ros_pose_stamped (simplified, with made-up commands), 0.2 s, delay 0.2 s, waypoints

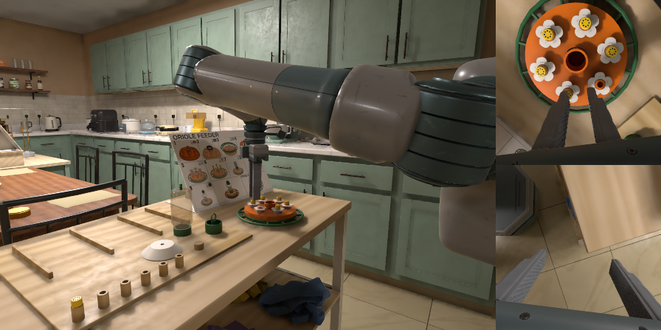R 586 -336 1008, 3 23 -97, 99 -11 0, 97. L 674 89 899, 0 0 -100, -95 32 0, 28. Base. Camera -90 626 1154, 82 -55 -17, -56 -83 0
right_pose: {position: {x: 0.5859, y: -0.3363, z: 1.0075}, orientation: {x: -0.739, y: -0.664, z: -0.087, w: 0.077}}
right_gripper: {position: 0.0967}
left_pose: {position: {x: 0.6738, y: 0.0886, z: 0.8990}, orientation: {x: -0.582, y: 0.813, z: 0.002, w: 0.001}}
left_gripper: {position: 0.0276}
base: {forward: 0.0000, left: 0.0000, turn_left: 0.000}

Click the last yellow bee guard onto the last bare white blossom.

right_pose: {position: {x: 0.5856, y: -0.3358, z: 1.0077}, orientation: {x: -0.740, y: -0.662, z: -0.086, w: 0.082}}
left_pose: {position: {x: 0.6605, y: 0.1168, z: 0.9352}, orientation: {x: -0.581, y: 0.814, z: 0.001, w: 0.001}}
